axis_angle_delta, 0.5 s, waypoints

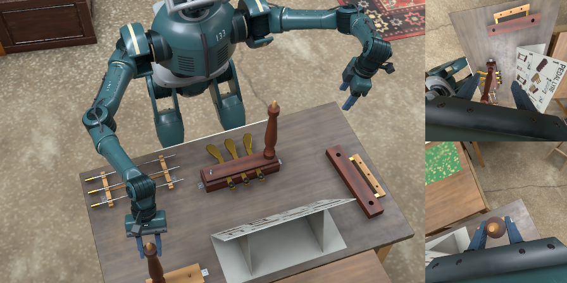R 710 -346 277, 49 -9 -86, -18 -98 0, 37. L 469 347 417, -8 -24 -97, 94 -34 0, 68. Base. Camera 1405 -355 1750, -56 16 -82, 31 95 -2

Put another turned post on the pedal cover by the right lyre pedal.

right position: 0.0 0.1 3.7; rotation: 0.36 -0.89 -0.28 0.1; gripper: 0.0
left position: 0.0 0.0 0.0
